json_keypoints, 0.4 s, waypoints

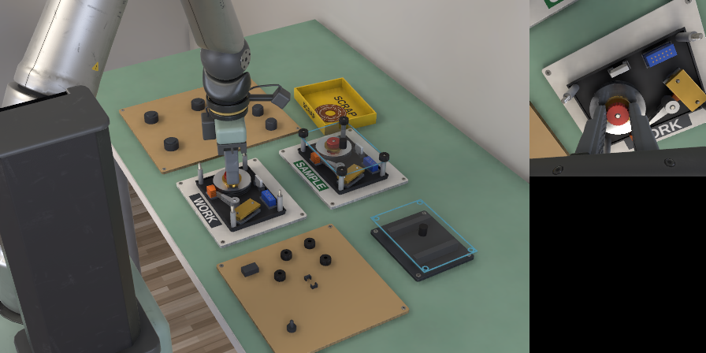R 232 -353 845, -1 0 -100, -93 36 0, 25. Base. Camera -770 95 1657, 71 -36 -60, -46 -89 -2
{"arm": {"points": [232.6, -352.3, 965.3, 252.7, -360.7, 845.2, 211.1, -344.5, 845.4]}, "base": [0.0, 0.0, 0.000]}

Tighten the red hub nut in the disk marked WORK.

{"arm": {"points": [230.5, -352.8, 965.2, 235.2, -369.4, 845.2, 225.1, -335.2, 845.3]}, "base": [-0.1, 0.0, 0.000]}
